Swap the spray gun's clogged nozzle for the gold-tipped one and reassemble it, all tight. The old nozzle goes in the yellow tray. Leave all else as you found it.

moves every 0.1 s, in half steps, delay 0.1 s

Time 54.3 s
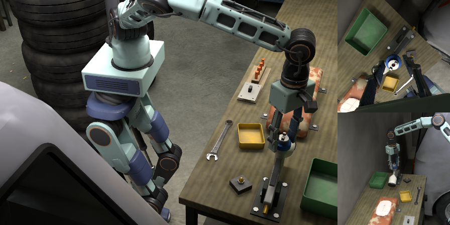C538 R574681450500600500406500465057e495588482

R500500500499610499500
R500498500500610500500
R500498500500610497500
R500500500500608497500e511486517
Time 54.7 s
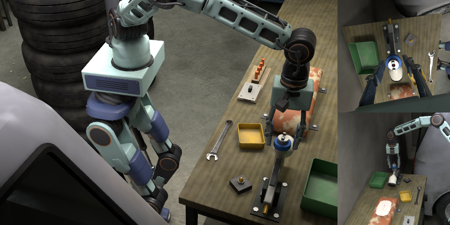C538 R574681450500600500411500546057e498583486

R500500500500610500500
R500500500500610500500
R501500501500610500500
R499500501500608497500
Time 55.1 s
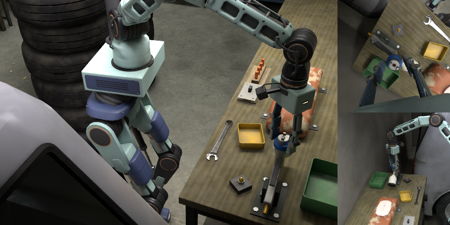C538 R574681450500600500473500596057e502581491

R501500499499610499500e512492516
R500500500500610500500
R500500500501608499500
R500498500500608497500
